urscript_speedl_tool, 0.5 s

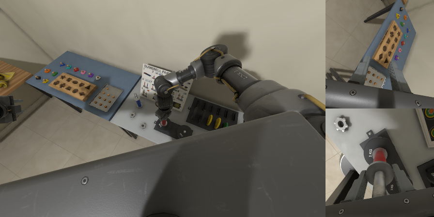R 9 671 297, 0 100 0, 66 0 76, 51. L -708 468 263, -43 71 56, 6 -60 80, 40. Base. Head -14 62. Camera 860, 0 88 47, 100 0 0

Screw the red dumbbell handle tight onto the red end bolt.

speedl(in_tool([0.000, 0.000, 0.001, 0.00, -0.01, 2.02]), a=5) # right
rq_move(160) # right
speedl(in_tool([0.000, 0.000, 0.000, 0.00, 0.00, 0.00]), a=5) # left
rq_move(162) # left
set_base([0.000, 0.000, 0.000])
set_head([0.00, 0.00])
